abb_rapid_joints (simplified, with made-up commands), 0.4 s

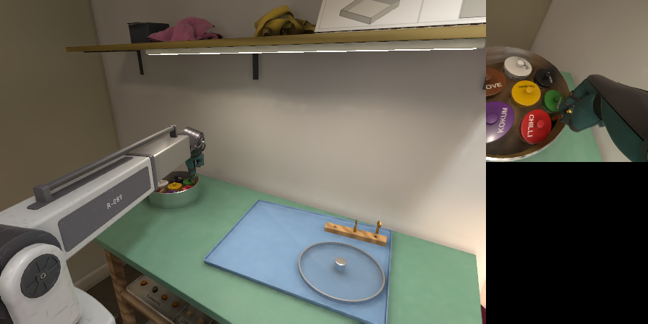R joints -3 88 203 19 -54 -34, 826 107 91, 3 -1 -100, 86 50 2, 0, tips 15 41 122, 23 52 120, 7 56 123, -8 29 66, -17 31 58. Torso joints 654. Base. Camera -137 -440 586, 88 29 -38, 31 -95 -3
MoveAbsJ [-3.2,88.0,202.9,19.2,-53.9,-34.1], v10, fine, tool0;
g_MoveTo 0.0;
Set_thumb [14.5,40.8,121.8];
Set_index [23.4,51.8,120.3];
Set_middle [6.6,55.9,123.4];
Set_ring [-7.9,29.4,65.6];
Set_little [-16.8,31.1,57.7];
Set_torso [653.8];
Set_base [0.0,0.0,0.0];

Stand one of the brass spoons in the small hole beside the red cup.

MoveAbsJ [-3.2,87.7,202.5,19.3,-53.7,-34.3], v10, fine, tool0;
Set_thumb [12.3,46.1,119.8];
Set_index [23.2,51.0,120.7];
Set_middle [6.1,49.9,120.9];
Set_ring [-8.1,29.7,63.9];
Set_little [-16.2,30.4,59.1];
